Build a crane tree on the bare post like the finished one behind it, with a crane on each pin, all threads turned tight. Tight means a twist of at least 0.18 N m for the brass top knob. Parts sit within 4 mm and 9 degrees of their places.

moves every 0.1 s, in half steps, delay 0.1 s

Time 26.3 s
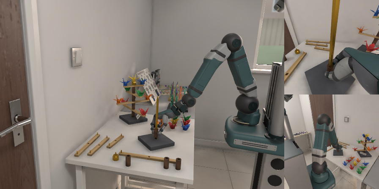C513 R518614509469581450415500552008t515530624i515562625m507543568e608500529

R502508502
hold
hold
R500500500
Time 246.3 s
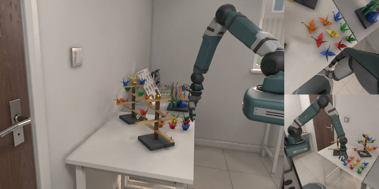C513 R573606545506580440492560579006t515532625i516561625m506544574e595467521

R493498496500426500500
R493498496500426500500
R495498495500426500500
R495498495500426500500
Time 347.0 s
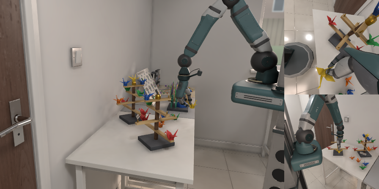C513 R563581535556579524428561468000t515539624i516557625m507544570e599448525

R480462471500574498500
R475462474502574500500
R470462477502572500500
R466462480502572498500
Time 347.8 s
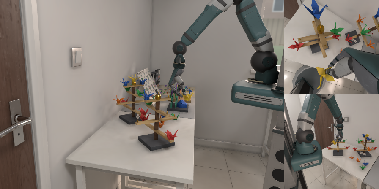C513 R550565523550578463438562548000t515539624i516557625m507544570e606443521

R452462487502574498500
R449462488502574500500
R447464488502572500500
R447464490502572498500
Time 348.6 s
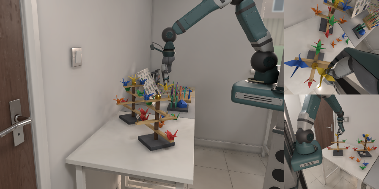C513 R527551517499580440508560579000t515539624i516557625m507544570e604444518

R470504495502536500500
R482508498500520500500
hold
hold
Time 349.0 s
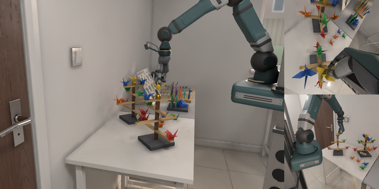C513 R520551516482581443530559575000t515539624i516557625m507544570e600446518

hold
hold
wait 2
R502502500
Rt502503499i500498500m500500499
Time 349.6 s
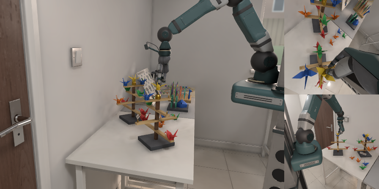C513 R520551516482580443530559575000t515539624i516557625m507544570e600446518

R500500500
hold
hold
R500506500500494502500
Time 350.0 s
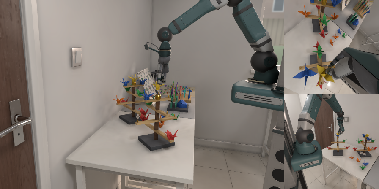C513 R520551516482580443530559575000t517539624i516557625m507544569e600446518

R500512500499486504500t499502499i500497499
R500514500499488504500
R500514500500494502500
R500516498
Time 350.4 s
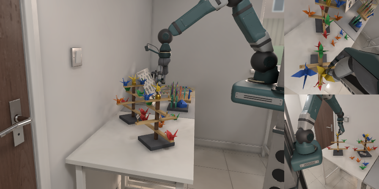C513 R520553516485580442523560577000t516539624i516557625m507544569e600447518

R500516498500498500500
R500512498
hold
hold
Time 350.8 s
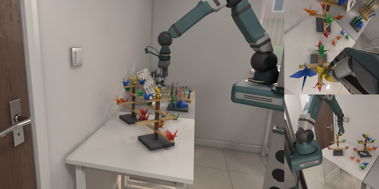C513 R520556515486580442523560577000t516539624i516557625m507544569e599447518

hold
Rt500501500i500499500
Rt500501500i500499500
R500498500t500498500i500502500
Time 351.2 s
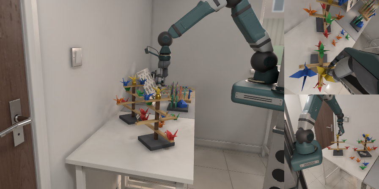C513 R520556515485580442523560577000t515538624i516557625m507544569e598447518

Rt500496500i499504500
hold
Rt500497500m500500501
Rt500497500m500500502
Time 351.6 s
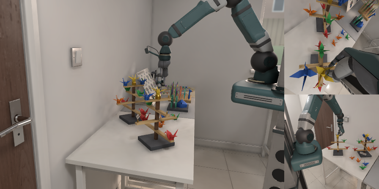C513 R520556515485580442523560577002t515535624i516560625m507544569e599447518

Ri500501500
Rm499500502
Ri500501500m499500502
R501492506500502500500m500500502
R504478517500504500500m500500502
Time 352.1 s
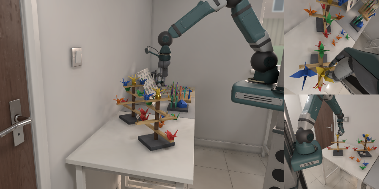C513 R520556515485580442523560577005t515532624i516561625m506544572e599447518

R511470531500508500500
R520470546500512500500
R532490565500516500500
R546522586500522500500
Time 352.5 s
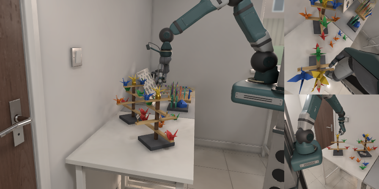C513 R521551520483580443526560576005t515532624i516562626m506544574e603445519

R555550599500526500500
R559562600500528500500
R558566595500528500500
R558566595500528500500
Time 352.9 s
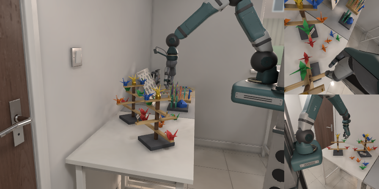C513 R532558541472580447539560570005t515532624i516562626m506544574e605444526

R558568595500530500500
R558568595500530502500
R556568595502530502500
R556568595500530500500
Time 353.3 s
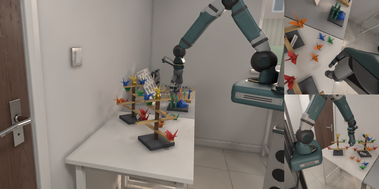C513 R544572561462580454553560560005t515532624i516562626m506544574e604448537

R556570595500530500500
R556570595502530502500
R556570595502530502500
R554570594500528500500
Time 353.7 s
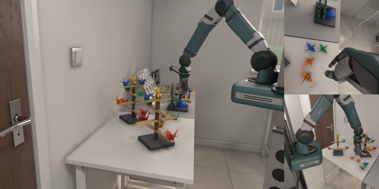C513 R556587582452580463564560548005t515532624i516562626m506544574e602455551

R549572589500526500500
R543572582502522500500
R531566562502516502500
R514558538502510500500
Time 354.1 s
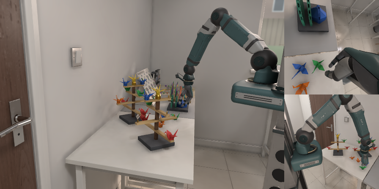C513 R566602601446580473572560535005t515532624i516562626m506544574e603466567

R502540517
R501518504
hold
R500500500
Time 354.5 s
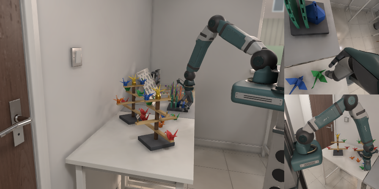C513 R568610606445580476573560532005t515532624i516562626m506544574e602473572

hold
R498506500500500500500
R497514497
R493524496500498500500
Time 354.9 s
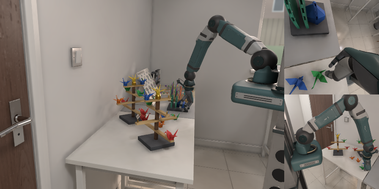C513 R568611606445580476573560532005t515532624i516562626m506544574e602473573

R489530495
R487532495500498500500
R485530493500496500500
R483528492500496500500
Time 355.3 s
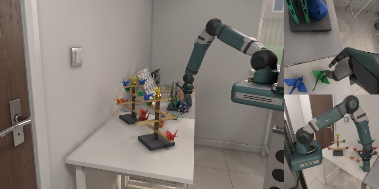C513 R566617605445580475573560533005t515532624i516562626m506544574e599478574

R483524492500496500500
R489516495
R497506497
hold
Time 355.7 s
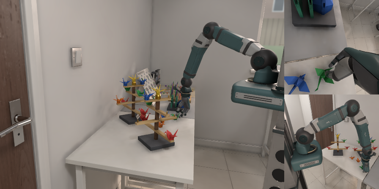C513 R563622603446580473572560535005t515532624i516562626m506544574e596483574

hold
R500500500
Rt500504500i501495500
hold
Ri500494500
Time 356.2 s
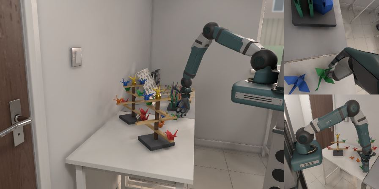C513 R563622603446580473572560535003t515534624i516560626m506544574e596483574

Rt500504500i500494500
Ri501494500
Rt500499500i501497499
Rt500502499i501496498m500500499
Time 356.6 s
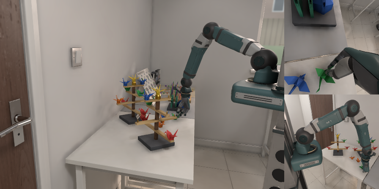C513 R563622603446580473572560535000t515536625i516555627m506544574e596483574

Ri500497498m500500497
R500488498t501507499i500497499
R501464496m500500497
R506438485
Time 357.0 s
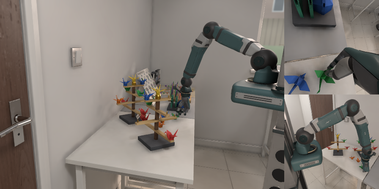C513 R563620603446580473572560535000t515534625i517551625m506544571e596482574

R513416470500504500500
R518404455500508500500
R524398442500508500500
R526396432498508500500
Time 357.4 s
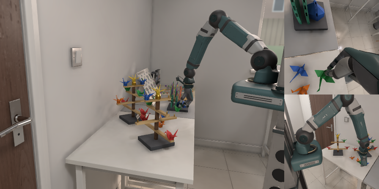C513 R566602596445580476573560532000t515535625i517551625m506544570e601467566

R527398426498508498500
R526402422498508498500
R526404420498508498500
R525406417498508498500
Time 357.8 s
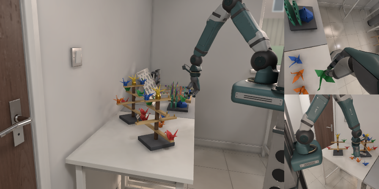C513 R571581581444580479575560528000t515535625i517551625m506544570e611449549

R524410413
R519414408498502498500
R516420403
R507428397498496498500
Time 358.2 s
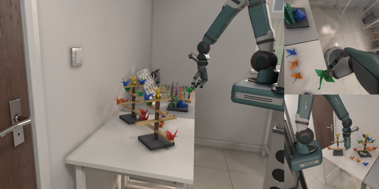C513 R576562562443580481576560525000t515535625i517551625m506544570e628437528

R498440391499492496500
R481458385499488496500
R465478385499484496500
R447496390501482496500
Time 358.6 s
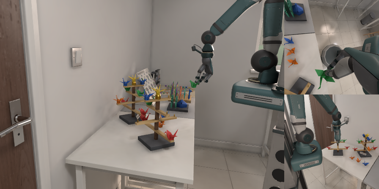C513 R574552538446581477576558529000t515535625i517551625m506544570e643434515

R433510397500484498500
R423520405500488498500
R416528409
R411534414502498498500
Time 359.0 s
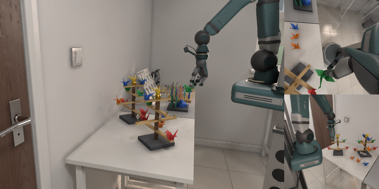C513 R563553519450582473574557536000t515535625i517551625m506544570e635434515

R408538417
R411540424502504500500
R417544432502506500500
R432544448502506500500
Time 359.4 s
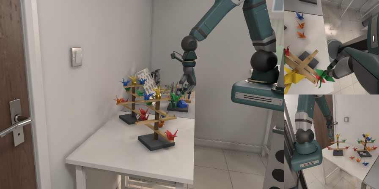C513 R542562500451583475575555535000t515535625i517551625m506544570e614440510

R453542465
R473532482500502502500
hold
hold
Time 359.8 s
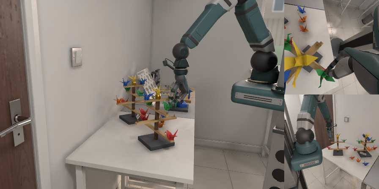C513 R534570493450584476576555534000t515535625i517551625m506544570e601447505

R500500500
hold
R500504500500502502500
R504508501499506506500
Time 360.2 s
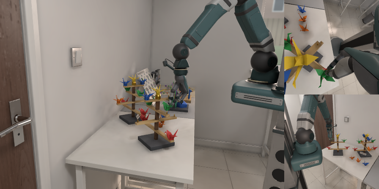C513 R534570493450583476576555534000t515535625i517551625m506544570e600447505

R506512499499508506500
R506512499499506504500
R504514501
R502514500500502502500
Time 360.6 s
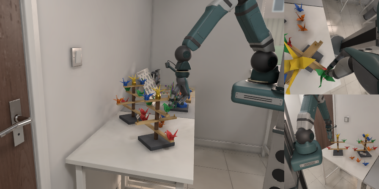C513 R534572493446581478576558530000t515535625i517551625m506544570e600447505

R502516502
R502516502
R502512502
hold
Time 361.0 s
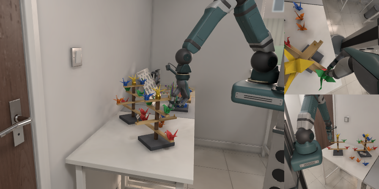C513 R535575494445581478575559529000t515535625i517551625m506544570e599448505

R498504500
hold
hold
Rt501504499i500499500
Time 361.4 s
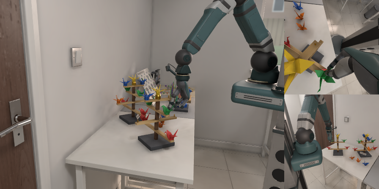C513 R535576494445581478575559529000t515535625i517551625m506544570e598448505

Rt500499500i500501500
Rt500498500i500502501
Rt500496500i499504501
Rt500492499i498514500m500500501
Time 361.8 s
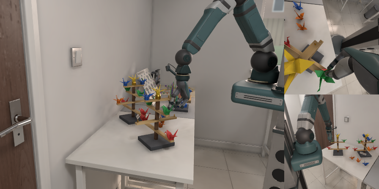C513 R535576494445581478575559529001t515532625i517552626m506544570e598448505

Rt500495499i498511499m500500503
Rt500501499i499507499m500500502
Ri500502500m500500502
Rt500504500m500500502
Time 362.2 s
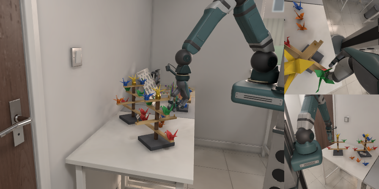C513 R535576494445581478575559529010t515529624i515563625m506544572e598448505

Ri500499500
R507492504
R517478508
R525466518
R527466533
